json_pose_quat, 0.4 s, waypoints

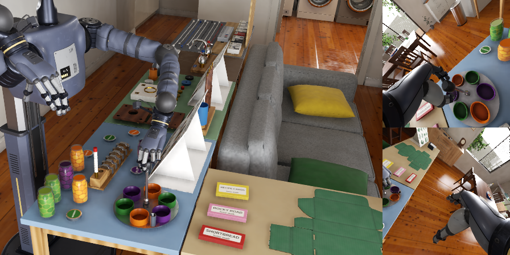R 384 -458 538, 0 0 -100, 100 0 0, 96, tips 15 -12 123, 21 106 124, 4 106 125, -13 107 122, -28 104 102. L 505 -113 189, 0 1 -100, -1 100 1, 39, tips 15 -20 124, 23 -74 125, 7 -73 126, -10 -41 61, -22 -40 55. Base. Camera 1057 -1274 1034, -29 83 -48, 93 36 7
{"right": {"position": [0.384, -0.458, 0.538], "rotation": [0.000, -0.707, -0.707, 0.000], "gripper": 0.096, "thumb": [0.015, -0.012, 0.123], "index": [0.021, 0.106, 0.124], "middle": [0.004, 0.106, 0.125], "ring": [-0.013, 0.107, 0.122], "little": [-0.028, 0.104, 0.102]}, "left": {"position": [0.505, -0.113, 0.189], "rotation": [0.002, -0.004, 1.000, 0.005], "gripper": 0.039, "thumb": [0.015, -0.020, 0.124], "index": [0.023, -0.074, 0.125], "middle": [0.007, -0.073, 0.126], "ring": [-0.010, -0.041, 0.061], "little": [-0.022, -0.040, 0.055]}, "base": [0.000, 0.000, 0.000]}

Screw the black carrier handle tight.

{"right": {"position": [0.385, -0.458, 0.538]}, "left": {"position": [0.503, -0.114, 0.188], "rotation": [-0.003, -0.280, 0.960, 0.003], "gripper": 0.038, "index": [0.023, -0.073, 0.125], "ring": [-0.010, -0.040, 0.066], "little": [-0.021, -0.039, 0.059]}}
